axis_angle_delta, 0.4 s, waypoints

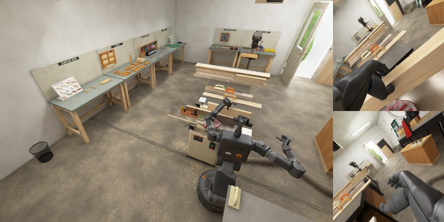R 365 -511 1021, 84 50 -19, 51 -86 0, 57, tips 15 11 125, 21 83 125, 4 83 125, -13 84 122, -27 85 109. L 609 75 1118, 13 -4 -99, -94 30 -14, 23, tips 15 -28 124, 23 -66 124, 4 -67 125, -13 -66 121, -28 -67 109. Base. Camera -1203 285 2289, 75 28 -59, 34 -94 -1

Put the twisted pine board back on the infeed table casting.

right position: 0.0 0.2 0.1; rotation: -0.98 -0.09 -0.17 0.1; gripper: 5.7; thumb: 0.0 0.1 0.0; index: 0.0 0.0 0.0; middle: 0.0 0.0 0.0; ring: 0.0 0.0 0.0
left position: 0.0 0.2 0.3; rotation: -0.43 -0.33 0.84 0.2; gripper: 0.8; thumb: 0.6 -4.7 -2.7; index: -0.3 2.6 -1.1; middle: 0.0 0.9 -0.3; ring: 0.1 0.9 -0.3; little: 0.0 0.1 0.0
base: -2.8 -7.2 -3.4
